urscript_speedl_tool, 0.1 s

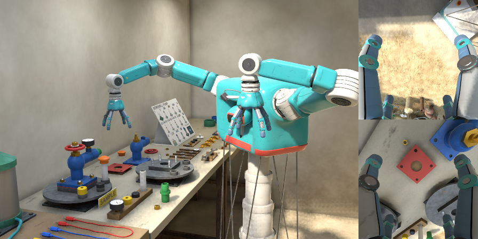R -313 377 1866, 0 100 0, 92 0 -38, 126, tips 0 -73 123, 72 0 123, 0 72 123, -72 0 123. L 226 277 1250, 0 100 0, -38 0 93, 126, tips 0 73 123, 73 0 123, 0 -73 123, -73 0 123. Base. Camera 605, 0 19 98, 100 2 0

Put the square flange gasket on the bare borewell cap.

speedl(in_tool([-0.001, 0.001, 0.127, 0.00, 0.00, 0.00]), a=5) # right
rq_move(0) # right
set_thumb([0.000, 0.000, -0.010]) # right
set_index([0.010, 0.000, -0.010]) # right
set_middle([0.000, 0.010, -0.010]) # right
set_ring([-0.010, 0.000, -0.010]) # right
speedl(in_tool([0.000, 0.000, 0.000, 0.00, 0.00, 0.00]), a=5) # left
rq_move(0) # left
set_thumb([0.000, 0.000, 0.000]) # left
set_index([0.000, 0.000, 0.000]) # left
set_middle([0.000, 0.000, 0.000]) # left
set_ring([0.000, 0.000, 0.000]) # left
set_base([0.000, 0.000, 0.00])
